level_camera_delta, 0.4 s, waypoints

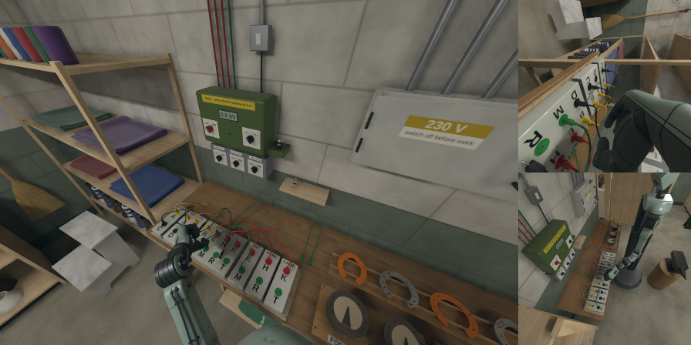R -246 680 421, 47 61 63, -82 4 58, 10, tips 22 35 128, 23 77 131, 8 52 89, -13 49 80. Base. Head -62 38. Camera 839, 0 62 79, 100 0 0

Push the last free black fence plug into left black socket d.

R564514496462488526500t500500500i500500500m500500500r500500500 B500500500
